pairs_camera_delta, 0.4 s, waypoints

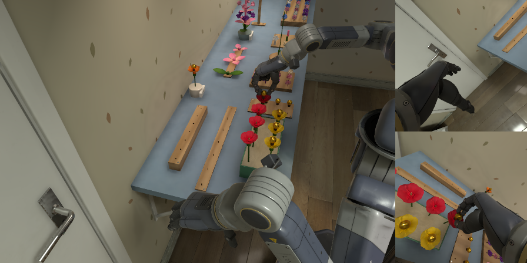R 243 -147 1102, 4 75 66, -95 -18 27, 18, tips 15 30 124, 24 64 125, 6 62 126, -10 40 63, -22 39 58. L 19 197 619, 7 73 68, 84 33 -43, 96, tips 15 12 123, 21 -106 124, 4 -106 125, -13 -107 122, -28 -104 102. Base. Camera 872, -6 -73 -69

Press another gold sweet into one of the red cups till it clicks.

R: position x=+0 y=+1 z=+2 grip=-16 thumb thumb_x=+0 thumb_y=+7 thumb_z=-2 index index_x=+0 index_y=-3 index_z=-1 middle middle_x=+0 middle_y=-4 middle_z=-2 ring ring_x=+0 ring_y=+0 ring_z=+1 little little_x=+0 little_y=+0 little_z=+0 | L: position x=+0 y=+0 z=+0 rotation rx=+0.1 ry=+0.0 rz=+0.0
